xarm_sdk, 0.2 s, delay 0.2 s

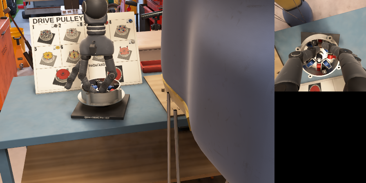R 571 241 88, -16 6 -99, 40 92 -1, 51, tips 0 -12 177, 15 13 178, -15 109 169. Camera -428 410 534, 87 -26 -42, -30 -95 -2
arm.set_servo_cartesian([571.0, 241.1, 88.0, -179.6, -9.8, 156.6])
arm.set_gripper_position(283)
arm.move_thumb(0.0, -12.2, 177.0)
arm.move_index(15.2, 12.8, 178.0)
arm.move_middle(-15.2, 109.1, 168.5)

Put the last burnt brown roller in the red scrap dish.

arm.set_servo_cartesian([571.5, 241.4, 83.2, -179.6, -9.8, 156.5])
